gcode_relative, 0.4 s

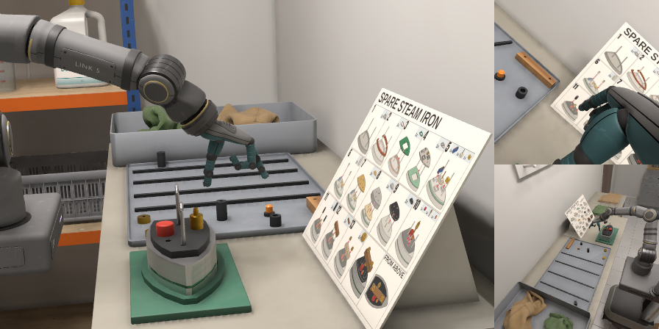R 510 -214 134, 5 13 -99, 100 3 6, 60, tips 13 -10 103, 13 89 104, 6 37 63. Base. Camera 355 -1471 467, 13 96 -24, 99 -15 -4

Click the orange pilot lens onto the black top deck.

G91 G1 X26.8 Y56.2 Z-43.1 A-3.0 B5.7 C0.0 S60.4
